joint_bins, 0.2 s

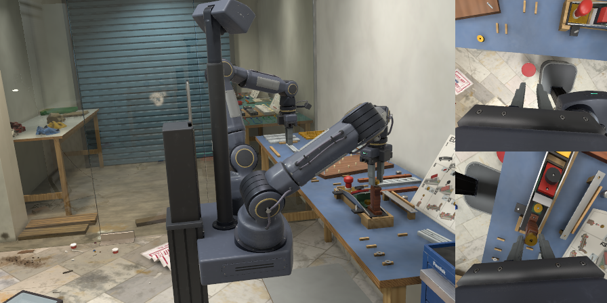R joints -4 54 48 76 -52 83 -57, 500 13 1018, 0 0 -100, 90 43 1, 31. L joints 8 -8 -16 107 -21 74 -19, 300 405 1090, 0 0 -100, -1 -100 0, 23. Torso joints 533. Base. Camera -147 -1337 1499, 10 97 -24, 99 -12 -6

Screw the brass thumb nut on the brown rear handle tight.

134 135 142 128 116 136 50 71 128 128 128 128 128 128 128 53 128 128 128 128
